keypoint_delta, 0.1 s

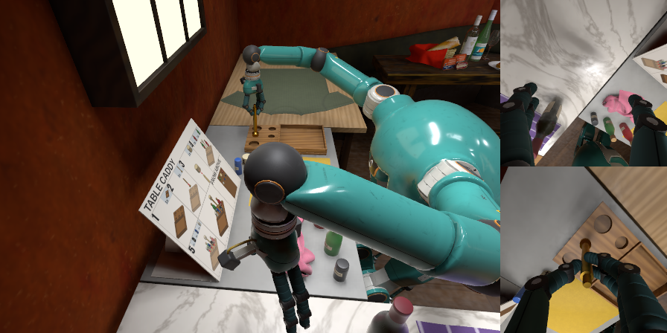R -7 566 1120, 0 100 -1, 79 1 62, 4, tips 0 -10 145, 12 8 145, -12 13 146. L 20 445 262, 0 100 1, -44 -1 90, 126, tips 0 75 145, 12 -74 147, -12 -74 147. Base. Camera 711, -2 61 79, 100 4 0

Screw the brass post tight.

R500499499505500503498500497t500514493i500494498m500486494 L500500500 B500500500
